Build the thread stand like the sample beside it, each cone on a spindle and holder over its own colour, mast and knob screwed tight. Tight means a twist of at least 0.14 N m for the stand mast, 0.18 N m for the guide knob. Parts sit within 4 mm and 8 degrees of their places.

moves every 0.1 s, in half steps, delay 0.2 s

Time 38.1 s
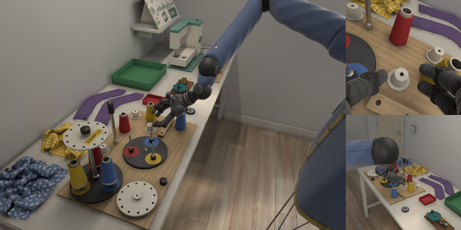C537 R489670472428567517503478598047t500464676i515534678m485534678e606548534

hold
R493506497
R487518499500502500500
R482528500e485520495
R480530501498500500500
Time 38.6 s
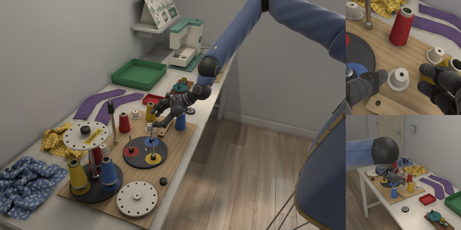C537 R488671472428567517503478597047t500464676i515534678m485534678e604550533

R478530503
R482528502t500503500i500496500m500496500
R488520501t500511500i500489500m500488500
R493512497t500511500i500489500
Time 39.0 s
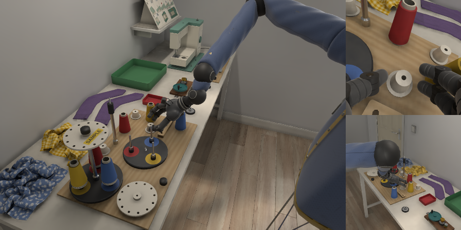C537 R484678473428567517503479598047t500464676i515534678m485534678e601554533

Rt500511500i500490500m500490500
R500500498t500502499i500498499m500498499
Rt500505498i500497499m500495498
Rt500509497i500494498m500491497
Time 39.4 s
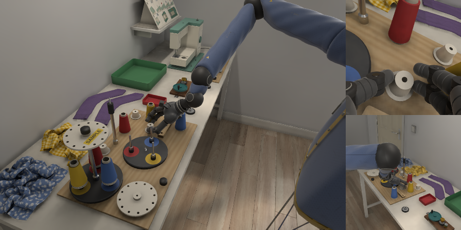C537 R482680473428567517503479598028t500474676i515524678m485525678e600556532

Rt500509497
Rt500510497i500494498m500490497
Ri500496499m500488497
hold
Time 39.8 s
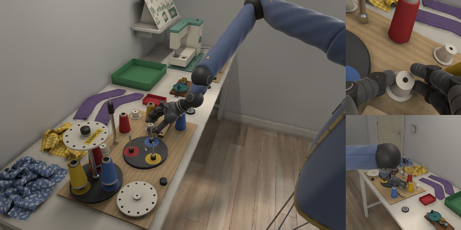C537 R482680473428567517503479598022t500477675i515518676m485525678e600556532

hold
Rm500487496
R500488498
R500474498
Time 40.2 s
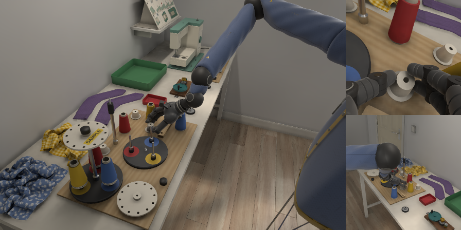C537 R482680473428567517503479598020t500477675i515515675m485525678e600556532

R503448493
R509420486500502500500
R520404469e504430489
R528400453502502500500
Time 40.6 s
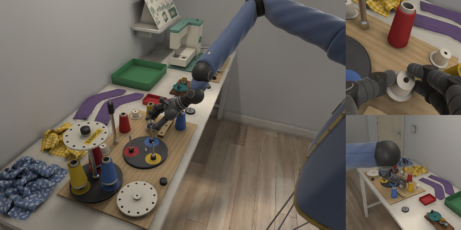C537 R483671472428567517504479598020t500477675i515515675m485525678e602550532

R526408435502504500500
R519422420502506498500
R500440412502508498500e415432425
R477458407503508497500e395442407
